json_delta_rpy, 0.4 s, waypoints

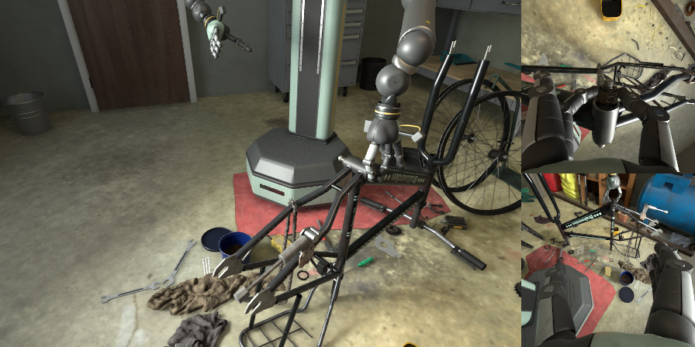R 344 -121 759, 26 84 -47, 97 -22 12, 126, tips 0 -75 145, 23 74 147, 0 74 147, -23 74 147. L 576 524 550, 17 6 -98, 95 -27 15, 26, tips 0 22 145, 23 -87 141, 0 -21 146, -23 -89 140. Camera 1340 685 1002, -70 -49 -53, -56 83 -2

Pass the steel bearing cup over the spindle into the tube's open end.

{"right": {"position": {"x": 0.0, "y": -0.1, "z": 0.0}, "rotation": {"roll": 0.0, "pitch": -0.1, "yaw": 0.0}}, "left": {"position": {"x": -1.2, "y": -5.4, "z": 0.0}, "rotation": {"roll": -2.6, "pitch": 0.9, "yaw": 0.0}, "grip": 0.05, "thumb": {"thumb_x": 0.0, "thumb_y": -15.1, "thumb_z": -5.2}, "index": {"index_x": 0.0, "index_y": -2.0, "index_z": -1.5}, "middle": {"middle_x": 0.0, "middle_y": 21.6, "middle_z": -7.7}, "ring": {"ring_x": 0.0, "ring_y": 5.6, "ring_z": 3.2}}}
